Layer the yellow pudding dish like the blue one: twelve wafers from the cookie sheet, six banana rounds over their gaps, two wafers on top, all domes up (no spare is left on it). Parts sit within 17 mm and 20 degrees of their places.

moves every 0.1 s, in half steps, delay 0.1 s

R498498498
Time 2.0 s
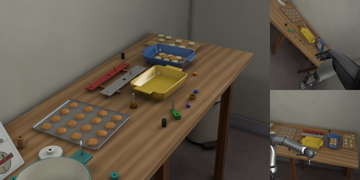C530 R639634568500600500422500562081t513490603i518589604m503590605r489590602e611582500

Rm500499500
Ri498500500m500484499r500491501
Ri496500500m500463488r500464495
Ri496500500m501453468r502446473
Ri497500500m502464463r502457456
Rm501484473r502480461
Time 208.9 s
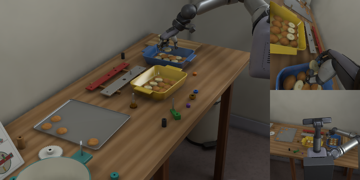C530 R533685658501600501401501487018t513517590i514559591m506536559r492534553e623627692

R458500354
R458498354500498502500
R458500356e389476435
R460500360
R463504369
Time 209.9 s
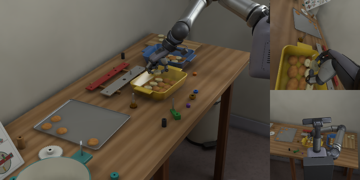C530 R519687606500600500401500486018t513517590i514559591m506536559r492534553e584618667

R494526479
R499518490
R500508496e496512502
hold
hold
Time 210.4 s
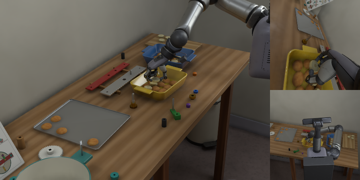C530 R517692601500600500401500486018t513517590i514559591m506536559r492534553e580621664

hold
hold
R500508498
R502518498500498500500
R502532500
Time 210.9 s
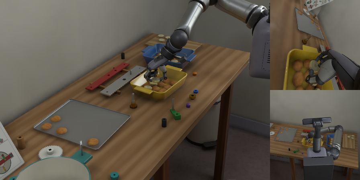C530 R517693602500600500401500486018t513517590i514559591m506536559r492534553e580622664

R500542500
R500546500
R500544498
R502534498
R502526498
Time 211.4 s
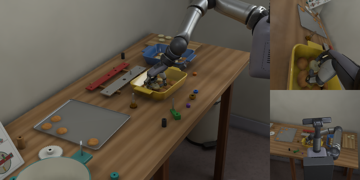C530 R517701602500600500401500485018t513517590i514559591m506536559r492534553e578626664

hold
hold
R500502498
hold
hold
hold
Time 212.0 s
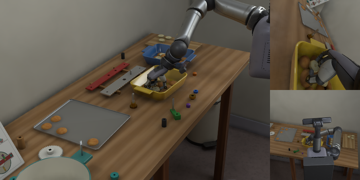C530 R517704602500600500401500485018t513517590i514559591m506536559r492534553e577628663

hold
Ri500499500
R502496498t500498500i500502500
Rt500497500i500503500
hold
Ri500503500
Rm500500502r500500501
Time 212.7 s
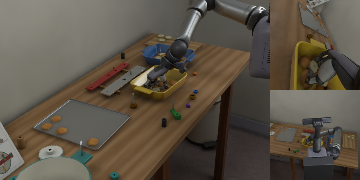C530 R517704602500600500401500485022t513515590i514563591m506536560r492534553e577627663

R500498500r500500502
R500490500
R500480498m500500501
R500462498
R500442498
R502426514e526464517
